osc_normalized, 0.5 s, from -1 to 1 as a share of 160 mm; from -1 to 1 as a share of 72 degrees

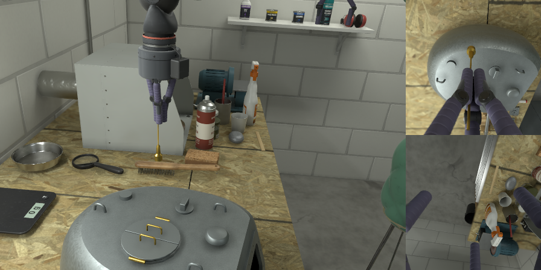R 495 7 468, 0 0 -100, 0 100 0, 102. L 479 640 306, -1 -1 -100, -29 -96 1, 3. Camera -78 1029 587, 66 -61 -42, -66 -75 6

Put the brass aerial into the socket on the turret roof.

[0.001, 0.002, 0.000, 0.000, 0.000, 0.000, -1.00, -0.024, 0.388, -0.134, 0.000, -0.003, 0.285, 1.00]
